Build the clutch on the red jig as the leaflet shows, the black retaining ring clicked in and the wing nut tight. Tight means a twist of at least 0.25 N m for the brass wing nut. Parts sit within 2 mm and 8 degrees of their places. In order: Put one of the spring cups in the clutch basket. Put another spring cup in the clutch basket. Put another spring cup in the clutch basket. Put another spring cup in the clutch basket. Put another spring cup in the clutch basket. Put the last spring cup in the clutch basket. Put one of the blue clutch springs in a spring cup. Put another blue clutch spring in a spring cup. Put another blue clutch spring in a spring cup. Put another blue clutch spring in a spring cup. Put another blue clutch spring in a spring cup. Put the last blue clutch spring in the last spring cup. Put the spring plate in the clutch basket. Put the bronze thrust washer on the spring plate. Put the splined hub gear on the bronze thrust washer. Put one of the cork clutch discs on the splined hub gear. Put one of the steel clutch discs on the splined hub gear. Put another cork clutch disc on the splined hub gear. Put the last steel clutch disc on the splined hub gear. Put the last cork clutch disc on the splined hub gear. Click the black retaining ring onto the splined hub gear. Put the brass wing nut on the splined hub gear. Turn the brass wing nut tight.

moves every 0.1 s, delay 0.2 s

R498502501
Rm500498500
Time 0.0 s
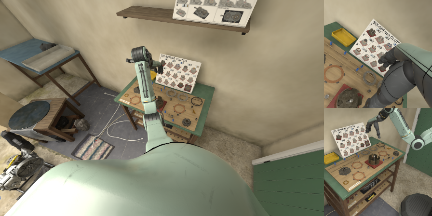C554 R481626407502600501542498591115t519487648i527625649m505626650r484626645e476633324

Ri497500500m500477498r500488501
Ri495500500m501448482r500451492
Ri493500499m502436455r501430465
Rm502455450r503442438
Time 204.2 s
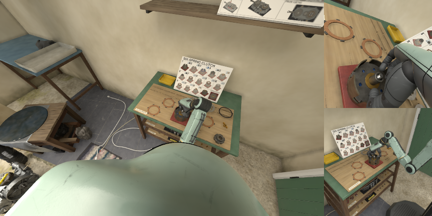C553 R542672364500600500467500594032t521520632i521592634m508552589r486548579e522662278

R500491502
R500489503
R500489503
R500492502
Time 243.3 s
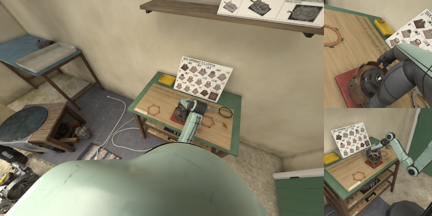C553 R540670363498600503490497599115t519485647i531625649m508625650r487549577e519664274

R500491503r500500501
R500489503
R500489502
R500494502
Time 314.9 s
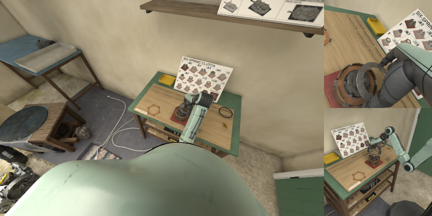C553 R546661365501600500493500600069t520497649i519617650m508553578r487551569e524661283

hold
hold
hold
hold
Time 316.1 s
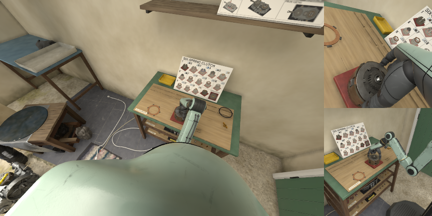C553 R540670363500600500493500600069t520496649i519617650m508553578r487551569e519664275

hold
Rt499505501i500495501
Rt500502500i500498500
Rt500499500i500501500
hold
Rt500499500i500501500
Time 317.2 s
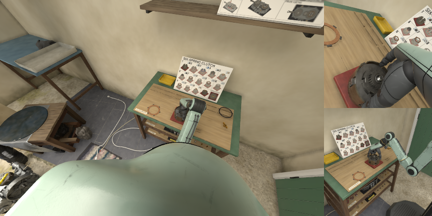C553 R540670363500600500493500600074t520493649i519619650m508553578r487551569e518664275

Rm500500507r500499506
Rm500500505r500499504
hold
Rr500500502
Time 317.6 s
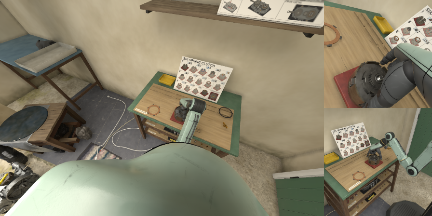C553 R540670363500600500493500600083t520487647i519626648m508552586r487549577e518664275

hold
Rm500500501
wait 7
R500500503
R500497503
R500493502
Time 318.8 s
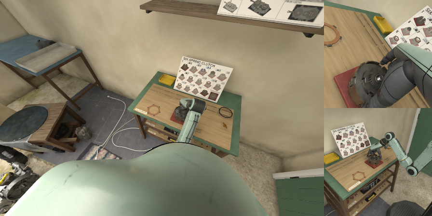C553 R540670363500600500493500600083t520487647i519625648m508553590r487548580e518664275

R500491502
R501489502
R500489502
R500493502
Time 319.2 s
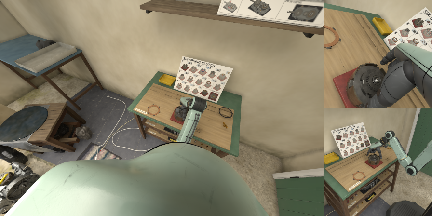C553 R540667363500600500493500600083t520487647i519625648m508553590r487548580e519663277

hold
hold
hold
hold
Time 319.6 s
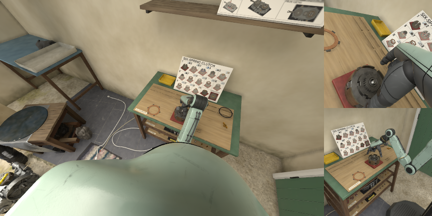C553 R540663363500600500493500600083t520487647i519625648m508553590r487548580e520662279

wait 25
R492501503500499500500t500507501i500492502
R483500504501497500500t500511501i500488502
R474501505501495500500t500512501i500487501
R468502506501494500500t499511500i500489500
R461506507501492501500t499511500i500490500
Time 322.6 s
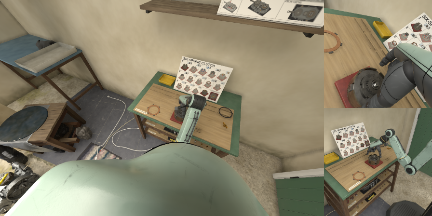C553 R538662363500600500491500600076t520491648i519620649m508553590r487548580e519663279

R456511507502491501500t500510499i500490496
R454517507502490501500t500510495i500489491
R455521507502490501500t501511487i501490486
R457525507502491501500t502511483i502491485
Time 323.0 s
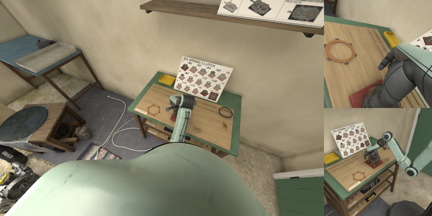C553 R520664366500600502479498598050t519508648i519602649m508553590r487548580e514664277

R459527507502491502500t502508486i502492490
R463527506502492502500t502507492i502491495
R469525505502494501500t501508497i502490499
R478522504501496501500t500509499i501495500
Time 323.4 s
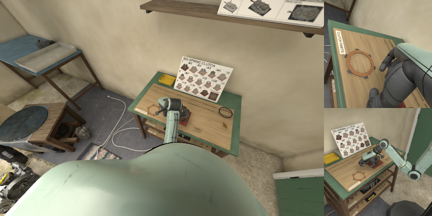C553 R500674368499600505465495594029t521522632i522589632m508553590r487548580e509665272

R487519503i500495500
R494513503t500502500
hold
Rt500501500
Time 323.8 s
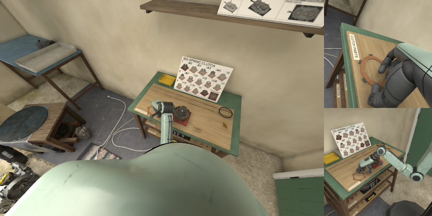C553 R491682369498600506459494591016t522531629i523580631m508553590r487548580e508666268

Rt500499500i500499500
Rt501503499i501496499m500500498r500500499
Rt500501500i500500501m499500500r500499500
Rt500502500i500499500r500500499
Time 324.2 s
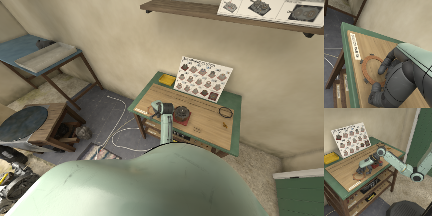C553 R490684369497600506459493591013t522532629i523577630m508553590r487548580e508666267

R499503502i500502500m500500501r500500501
Rt500501500i500501500
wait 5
R499508502500499500500
R499513502
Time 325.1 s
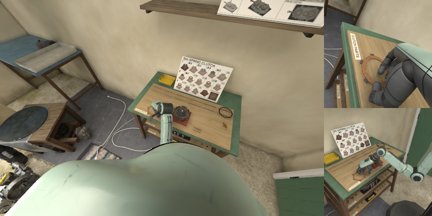C553 R490684369497600506459493591011t522535629i524577631m508552590r487548580e508666267

R500514501
R500512501
R500510502
R500508503
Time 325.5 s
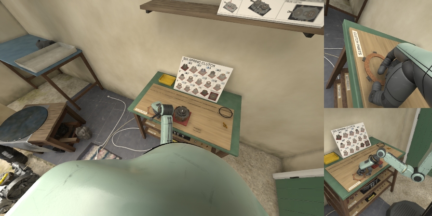C553 R490688369497600506459493591011t522535629i524577631m508552590r487548580e508666266

R499506503
R499505502
hold
Rt500500501
hold
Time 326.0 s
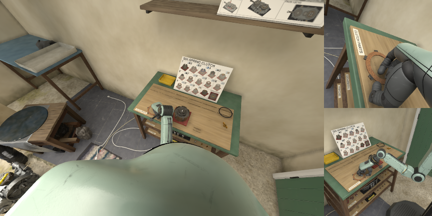C553 R489689369497600506459493591010t522535628i524577631m508552590r487548580e507666265

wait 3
Rt500502501i500497500
Rt500504501i500495500
Ri500495500
Rt500503500i501495500
Ri501495500
Rt500502500i501495500
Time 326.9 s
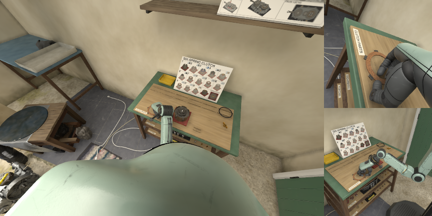C553 R490689369497600506459493591005t522538629i524573631m508552590r487548580e507666265

Ri500495500
R500505502t500503501i499500500
Rt500499500i500499499
Rt500502499i500497498m500500499r500500498
Rt501503498i501494497m500500496r500500496
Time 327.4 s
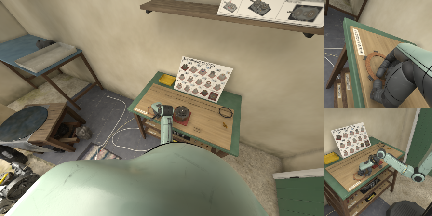C553 R489689369497600506459493591000t522540628i525567631m508552590r487548580e508666265

Rt500505498
Rm500500496r500500496
Ri501494497m500500496r500500497
Rm500500496r500500497
Rm500500496r500500497
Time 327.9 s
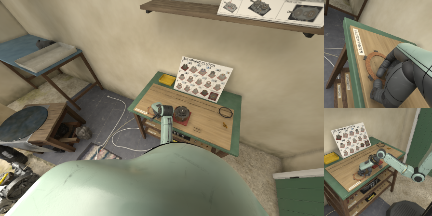C553 R490689369497600506459493591000t522541628i525567630m508553585r487548576e508666265

hold
Rm500500496r500501497
hold
Rm500500497r500501497
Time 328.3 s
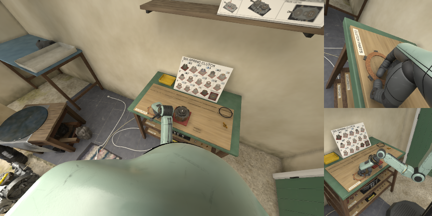C553 R490689369497600506459493591000t522541628i525567630m508553580r487548572e508666265

Rm500501498r500501498
hold
R500500502r500502499
R500494502
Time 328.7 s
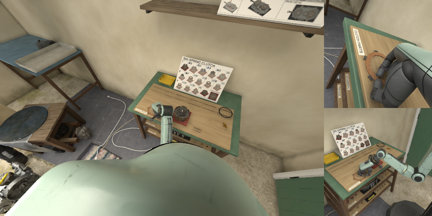C553 R490689369497600506459493591000t522541628i525567630m508553577r487550569e508666265

R499487502
R499482502
R501477504
R504473507500501500500
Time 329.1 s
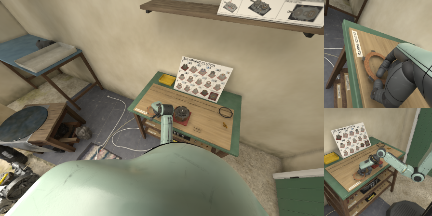C553 R490686369497600506459493591001t521541628i525567631m508554576r487552568e507666266

R513477515500505500500
R523484524499508500500
R530492532499510500500
R535497537500513500500
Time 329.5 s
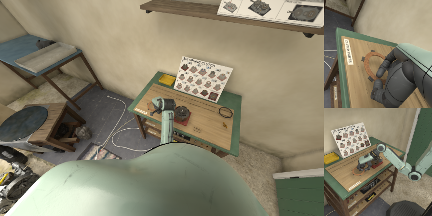C553 R493674372497600507462493592001t521541628i525567631m508554576r487552568e508665273

R536499538500515499500
R537499539500515499500
R537500539501515499500
R536501538501515499500
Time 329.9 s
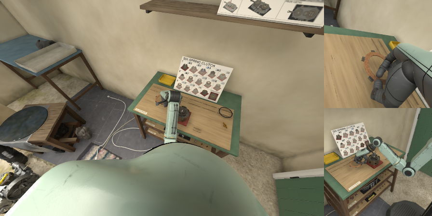C553 R508671386498600506480494598001t521541628i525567631m508554576r487552568e511661286

R534503536501513499500
R530506532501511499500
R522511524501508499500
R514515517501505499500
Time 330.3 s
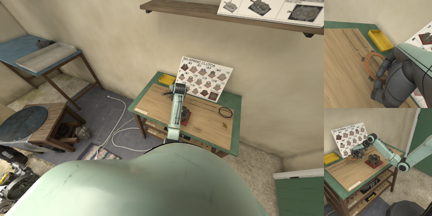C553 R524670401500600506502494600001t521541628i525567631m508554576r487552568e516656298

R507515510
R501514505
R499515503
R499515503
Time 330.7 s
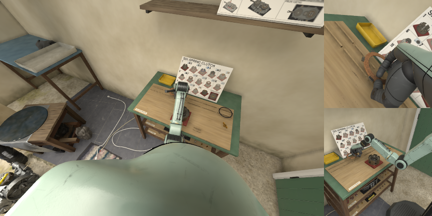C553 R531674408501600506510494599001t521541628i525567631m508554576r487552568e518653301

R500515504501500500500t502505498i501494497
R500515503
R500515503
R499515503
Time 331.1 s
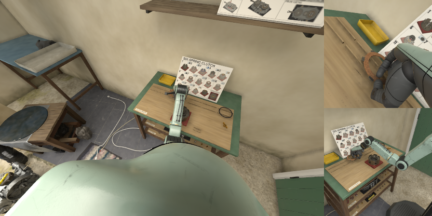C553 R532680408501600507510493599001t521541628i525567631m508554576r487552568e517654300

R499514503
R500512503
R500508503
R500505503
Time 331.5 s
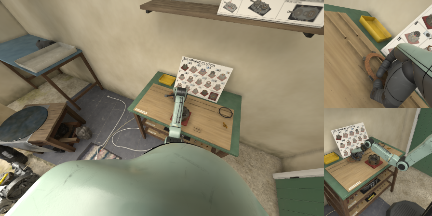C553 R531686408501600507510493599001t522541628i525567631m508554576r487552568e517655298

hold
hold
hold
hold
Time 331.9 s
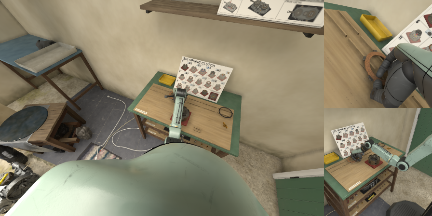C553 R531687408501600507510493599001t522540628i525567631m508554576r487552568e517655298

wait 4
R500504504t501503499i501497499
Rt500501500i500499500
R500503503t500499500i500501500
hold
Rt500498500i500502500
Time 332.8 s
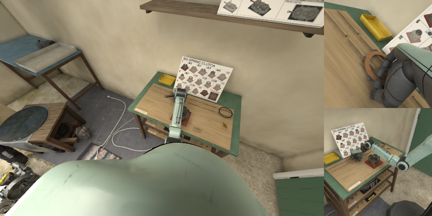C553 R531687409501600507510493599001t522540629i525566631m508554576r487552568e517655298

Rt500498500i500502500
Rt500496500i499507500m500499504r500499503
Rt500493500i498510500m500499508r500499506
Rt500495500i499508500m500498509r500499506
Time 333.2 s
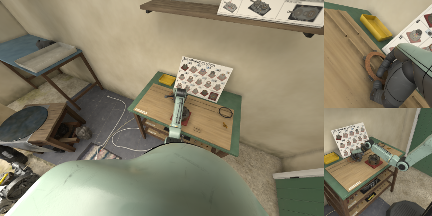C553 R531687408501600507510493599004t522538629i525569631m508554576r487552568e517655298

Rt500499500m500500507r500499506
Rm500500505r500498505
Rr500498505
R500502503m500500502
